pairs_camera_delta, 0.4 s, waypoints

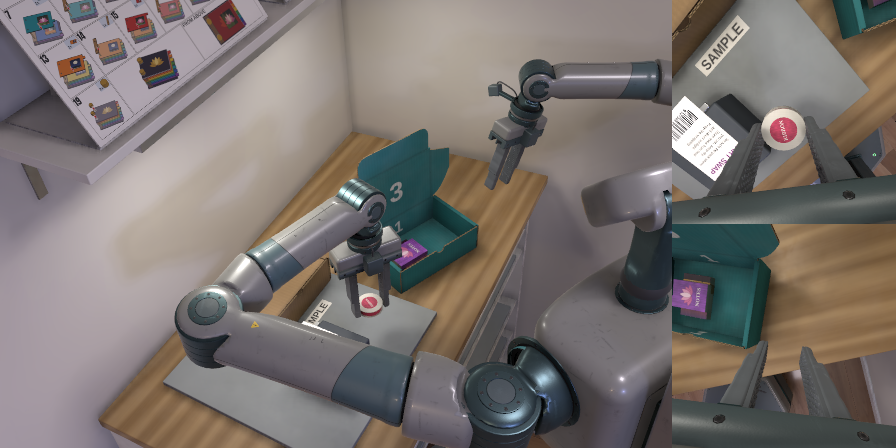R 372 -101 1609, -17 75 64, 79 -29 54, 41. L 68 159 1388, 9 76 65, 92 -32 24, 51. Base. Camera 1161, -9 -75 -66

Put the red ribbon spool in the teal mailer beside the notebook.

R: position x=+0 y=+0 z=+0 rotation rx=+0.0 ry=-0.1 rz=+0.1 | L: position x=+78 y=-102 z=+106 rotation rx=-0.6 ry=-8.7 rz=-7.3 grip=-4 | base forward=+0 left=+0 turn_left=+0.0
